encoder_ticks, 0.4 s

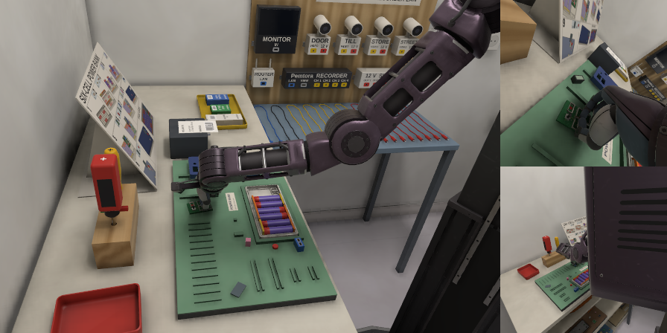R joints 30 12 41 47 -49 -72 87, 402 -494 21, -1 0 -100, -44 -90 0, 0, tips 15 32 90, 16 44 92, 6 37 54, -8 33 50, -18 33 44. Torso joints 870. Base. Camera 778 101 603, -55 -63 -55, -78 62 7
2386,2189,2513,2582,1488,1226,3041,0,15,32,90,16,44,92,6,37,54,-8,33,50,-18,33,44,870,0,0,2048

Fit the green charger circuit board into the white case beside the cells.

2374,2172,2518,2667,1496,1182,2991,0,15,37,88,16,40,90,6,38,52,-8,34,48,-18,34,44,870,0,0,2048
